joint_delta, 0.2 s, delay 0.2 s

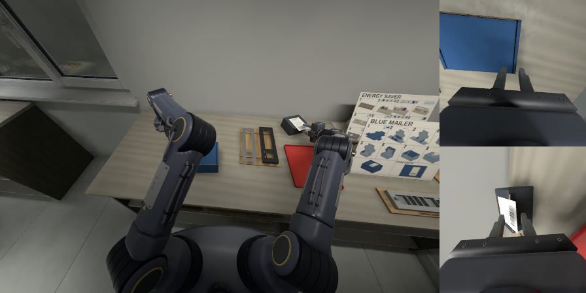R joints 24 67 -42 46 -79 -53 -18, 721 -533 885, 87 18 -47, -45 -13 -88, 35. L joints -39 66 -84 75 -132 -79 147, 558 233 973, 0 0 -100, 0 100 0, 26. Torso joints 506. Base. Head 0 50. Camera 51 -2 1515, 64 0 -77, 0 -100 0

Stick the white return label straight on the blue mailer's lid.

R498501499498500505499465 B500500500 E500500
